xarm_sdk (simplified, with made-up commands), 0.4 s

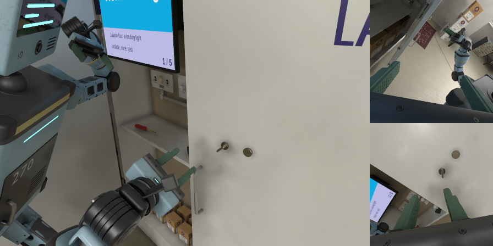R 566 -134 1096, 48 88 -1, 67 -38 -64, 45. L 245 262 1249, 59 -64 -50, -47 -77 44, 110. Camera 630 -667 1425, -9 91 -40, 100 8 -4
right.set_servo_cartesian([566.2, -133.9, 1096.0, -91.0, -50.0, -28.0])
right.set_gripper_position(344)
left.set_servo_cartesian([244.6, 261.7, 1248.5, 138.8, -48.6, 2.1])
left.set_gripper_position(850)

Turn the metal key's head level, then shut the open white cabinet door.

right.set_servo_cartesian([617.7, -86.2, 1070.3, -90.5, -46.2, -31.4])
left.set_servo_cartesian([244.6, 261.8, 1248.5, 138.8, -48.6, 2.1])
